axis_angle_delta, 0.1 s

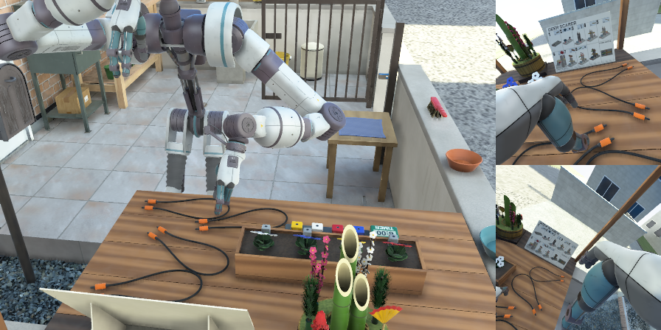R 598 69 566, 1 0 -100, 100 0 1, 119, tips 21 -14 152, 30 130 154, 6 130 155. L 554 264 109, 9 -30 -95, -95 -30 0, 45, tips 20 -13 152, 22 -103 153, 8 -54 93. Camera 1709 598 926, -85 -17 -50, -19 98 -2

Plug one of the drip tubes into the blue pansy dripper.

right position: 0.0 0.0 0.0
left position: -0.1 -2.3 -4.2; rotation: 0.10 -0.13 0.99 3.0; gripper: 4.5; thumb: 0.0 0.0 0.0; index: 0.0 0.0 0.0; middle: 0.0 0.0 0.0
